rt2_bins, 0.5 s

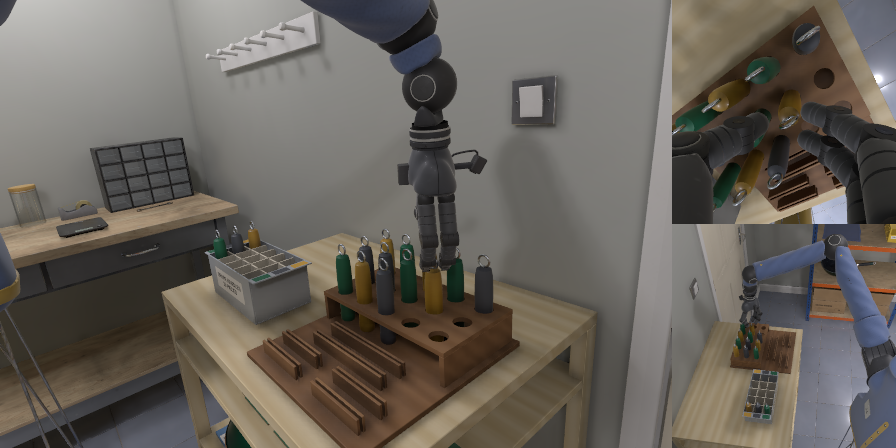R 633 -741 176, 6 6 -100, -74 -67 -8, 30, tips 0 -27 176, 15 26 178, -15 25 178. Base. Camera 67 -1084 432, 68 67 -28, 68 -73 -10

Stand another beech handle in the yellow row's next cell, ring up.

0 128 128 101 128 128 128 224 128 133 128 128 122 128 128 123 128 128 128 128
